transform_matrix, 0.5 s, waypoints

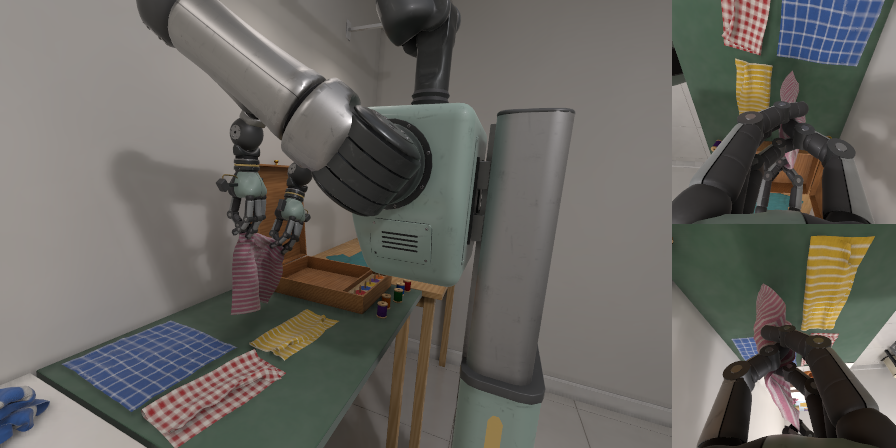R 476 -131 204, 1 37 -93, -100 1 0, 0, tips 0 -3 143, 23 -14 139, 0 12 149, -23 -15 139. L 468 20 276, -1 0 -100, 100 2 -1, 0, tips 0 7 139, 23 16 138, 0 -5 148, -23 15 138. Base. Camera -90 622 437, 45 -88 -16, -88 -47 5
right matrix: -0.008 -1.000 0.008 0.476 -0.931 0.010 0.366 -0.131 -0.366 -0.005 -0.931 0.204; gripper: 0.000; thumb: 0.000 -0.003 0.143; index: 0.023 -0.014 0.139; middle: 0.000 0.012 0.149; ring: -0.023 -0.015 0.139
left matrix: -0.022 1.000 -0.007 0.468 1.000 0.022 -0.002 0.020 -0.002 -0.007 -1.000 0.276; gripper: 0.000; thumb: 0.000 0.007 0.139; index: 0.023 0.016 0.138; middle: 0.000 -0.005 0.148; ring: -0.023 0.015 0.138
base: 0.000 0.000 0.000

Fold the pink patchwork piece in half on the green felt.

right matrix: 0.004 -1.000 -0.001 0.458 -0.988 -0.004 0.156 -0.145 -0.156 0.000 -0.988 0.223; thumb: 0.000 0.024 0.124; index: 0.023 -0.014 0.138; middle: 0.000 -0.016 0.136; ring: -0.023 -0.017 0.138
left matrix: -0.022 1.000 -0.008 0.451 1.000 0.022 -0.003 0.021 -0.003 -0.008 -1.000 0.254; thumb: 0.000 -0.009 0.129; middle: 0.000 0.018 0.136; ring: -0.023 0.016 0.138
